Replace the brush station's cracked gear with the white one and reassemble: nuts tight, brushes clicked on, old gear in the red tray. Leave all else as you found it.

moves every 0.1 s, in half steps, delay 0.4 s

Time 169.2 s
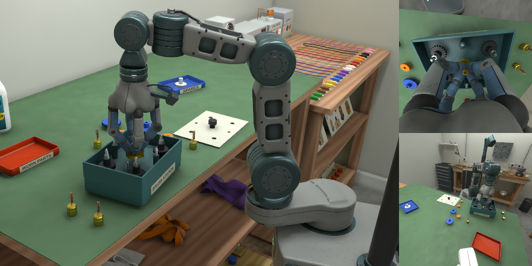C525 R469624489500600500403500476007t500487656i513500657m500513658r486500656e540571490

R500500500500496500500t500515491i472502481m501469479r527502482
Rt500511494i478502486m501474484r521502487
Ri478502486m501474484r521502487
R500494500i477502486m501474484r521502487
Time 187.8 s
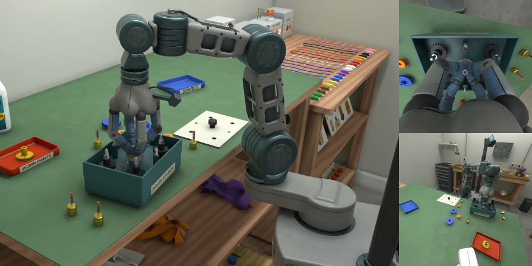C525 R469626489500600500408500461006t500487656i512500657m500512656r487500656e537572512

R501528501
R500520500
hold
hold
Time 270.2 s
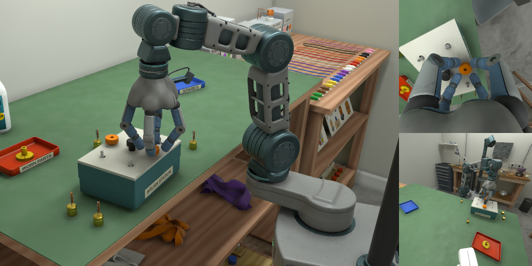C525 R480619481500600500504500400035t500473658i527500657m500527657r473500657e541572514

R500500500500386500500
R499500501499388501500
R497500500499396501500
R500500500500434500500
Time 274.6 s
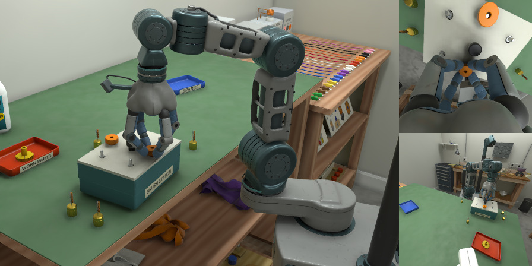C525 R479621481500600500583500556022t500481656i520500656m500521657r479500656e546571504

R501496499t500500499i499500500m500499500r499500500
R501494499t500498500i502500500m500502500r498500500
R500492500500492500500t500497500i503500500m500503500r497500500
R501494499500454500500i502500499
R500496500500412500500
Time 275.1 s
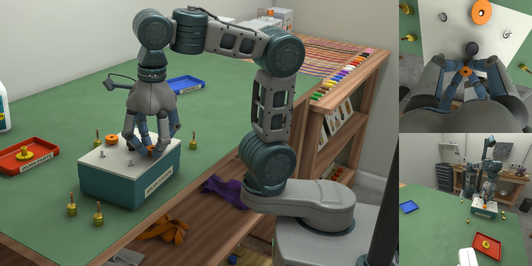C525 R479621481500600500585500553023t500480656i520500656m500522657r479500656e546571504

R500498500499392501500
R500498500499388501500
R500498500500388500500t500498500i502500500m500501500r499500500
R500498500500388500500t500497501i502500501
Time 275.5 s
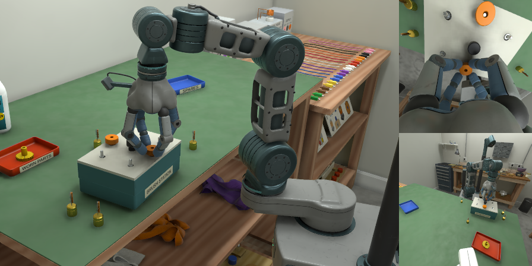C525 R480620480500600500577500564029t500477656i524500657m500525657r476500657e546571504

R500498500500388500500i502500501m500501500r498500501
R501496499500388500500i502500501
R500498500499388499500e491502517
R500500500499386499500t500499500m500501500
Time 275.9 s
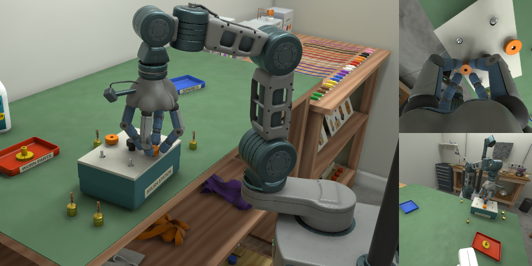C525 R480620480500600500506500600030t500476656i524500656m500525657r475500657e545571507

R501500501500386500500
R503500500500388500500
R501500501500388500500
R501500501500388500500
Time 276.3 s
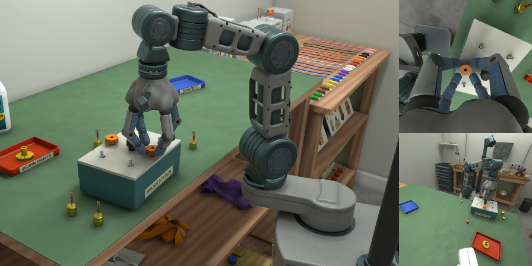C525 R480619480500600500430500571034t500474657i526500657m500526657r473500657e543571510

R500500500500388500500
R500500500499388499500
R499500501499388499500
R501500501500386500500
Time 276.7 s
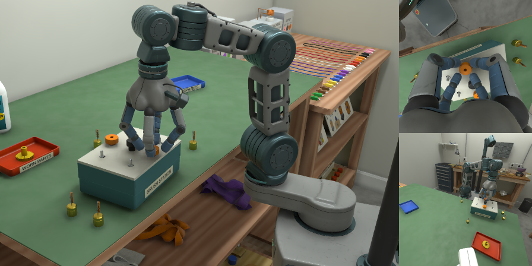C525 R480619480500600500400500495035t500473657i527500657m500527657r473500657e542571512

R501500501500386500500
R500498500500388500500
R499500501500388500500
R499500501499388501500
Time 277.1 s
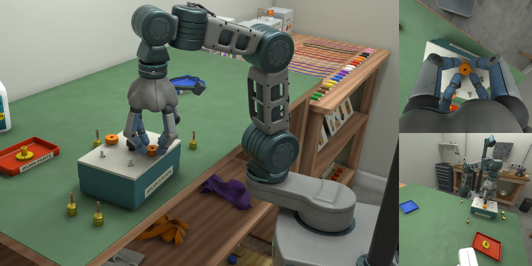C525 R480619480501600500436500423035t500473657i527500657m500527657r473500657e541572513

R499500501499388501500
R500500500500386500500
R499500499500386500500
R499500499500388500500
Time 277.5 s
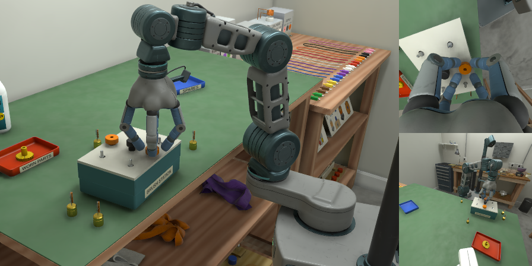C525 R480619481501600500515500401035t500473657i527500657m500527657r473500657e541572514

R500500500500388500500e496508507
R500500500499396501500
R500498503499434501500
R500498500500476500500
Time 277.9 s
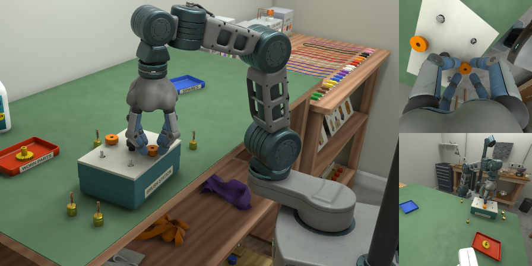C525 R480619481500600500584500445035t500473657i527500657m500527657r473500657e540573515

hold
hold
R501506501t500504500i495500500m500496500r505500500
R500512500
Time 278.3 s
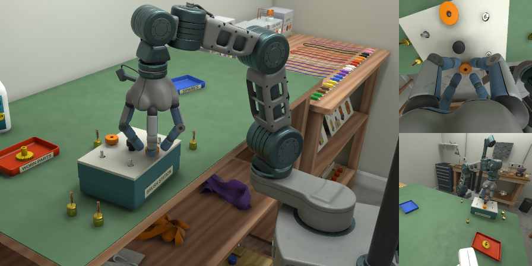C525 R480619481500600500599500512035t500473657i527500657m500527657r473500657e540574516

R500510500t500504500i495500500m500496500r505500500
R500506500500508500500t500504500i498500500m500496500r501500500
R500504500500546500500t500499500m500499500r502500499
R500504500500588500500t500506497i488500494m500489495r513500494
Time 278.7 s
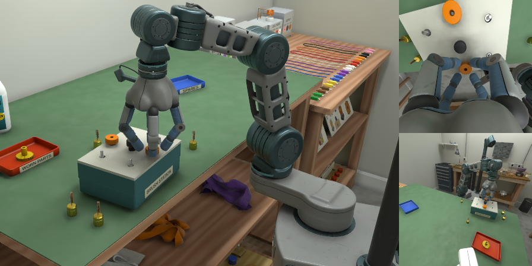C525 R480620481500600500599500513034t500474657i526500657m500526657r474500658e540574516

R501502501500608500500t500514493i477500488m500478489r524500488
R501502501500612500500t500519490i470500482m500472483r530500482
R500500500500612500500i471500483m500473484
R500500500500614500500t500517491r529500483
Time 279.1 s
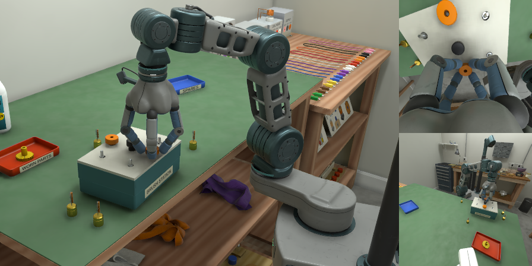C525 R480621481500600500600500499028t500477658i523500658m500524658r476500658e540573516

R501500501500614500500
R503500500500612500500e499500501
R501500499501612499500
R501500499500612500500
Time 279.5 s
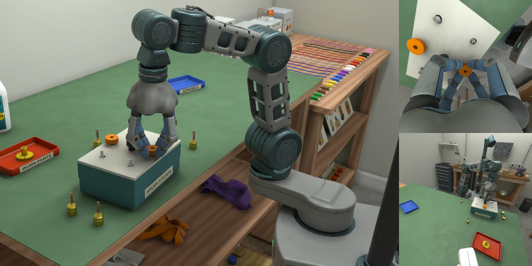C525 R480621481500600500568500427023t500479656i521500657m500521656r479500657e541573516

R501500499500612500500
R501500499500612500500
R501500499500614500500
R501500499500614500500
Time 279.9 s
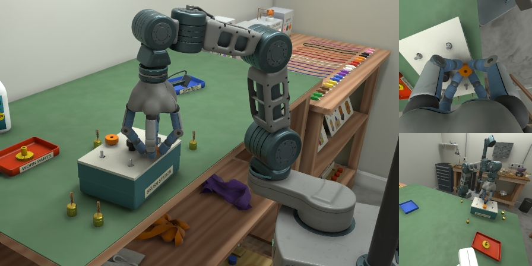C525 R480622481500600500491500400023t500479656i521500657m500521656r479500657e541573515

R501500499500612500500
R500500497500612500500
R500500497500612500500e497500497
R500500497500612500500
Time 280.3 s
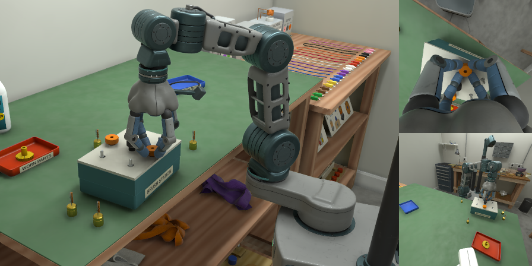C525 R480622481500600500420500440023t500479656i521500657m500521656r479500657e542572514

R500500500500612500500
R500500500500614500500
R500500500500614500500
R499500501500612500500
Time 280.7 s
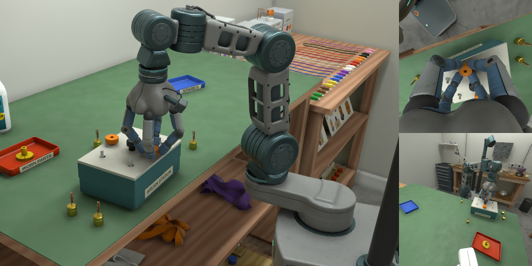C525 R480622480500600501402500519023t500479656i521500657m500521656r479500657e542572513

R499500501500612500500
R499500501500612500500
R499500501501612501500e503500494
R499500501501612501500
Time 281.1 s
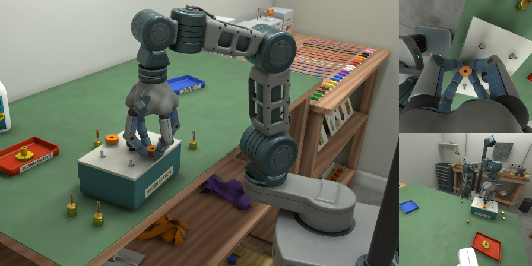C525 R480622480501600500449500586023t500479656i521500657m500521656r479500657e543571511

R499500501500612500500
R500500500500606500500
R500500500500566500500
R500500500500524500500
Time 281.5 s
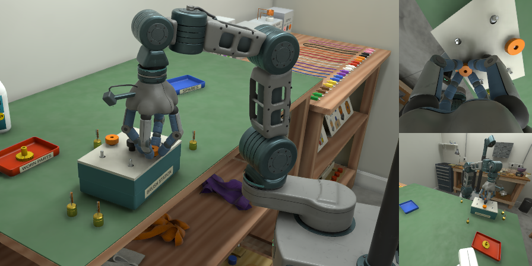C525 R480622480501600500529500596023t500479656i521500657m500521656r479500657e544571509

hold
hold
R499498501t500512494i478500488m500480489r522500488
R499496501t500504498i492500497m500493497r508500497
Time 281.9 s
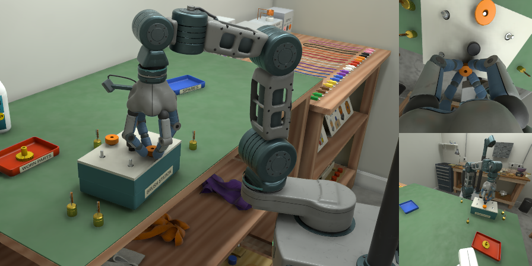C525 R480622480501600500584500555023t500479656i521500657m500521656r479500657e545571507

R500494500t500499500i501500500m500501500r499500500
R500494500499492501500t500497500i503500500m500503500r497500500
R500494500500454500500
R500494500500412500500
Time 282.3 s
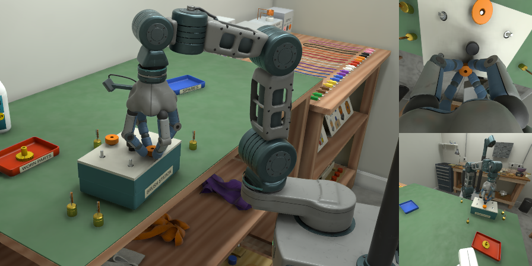C525 R480622480501600500585499553024t500479656i521500657m500521656r479500657e545571507

R500498500500392500500i502500500r499500500
R500498500500388500500t500499501i502500500m500501500r498500500
R500498500500386500500t500498501i502500500m500502500
R500498500500386500500m500502501e491502517
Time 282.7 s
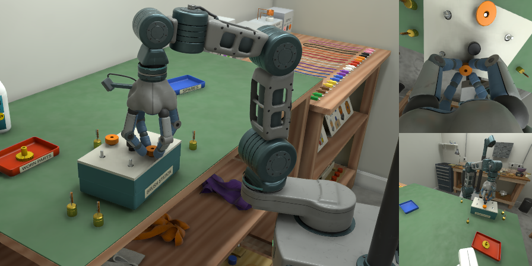C525 R480621480500600500576500565029t500476656i524500657m500524657r476500657e545571507

R501498499499388499500i501500500r499500500
R501498501499388499500
R501498499500388500500
R501500499500388500500t500499500
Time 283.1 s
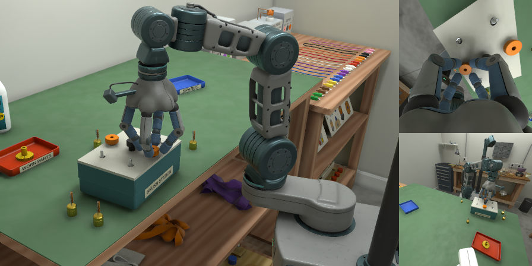C525 R480620480500600501504499600032t500475657i526500657m500525657r474500657e543571509

R501500501500388500500
R500500500500388500500
R500500500500388500500
R501500501500388497500
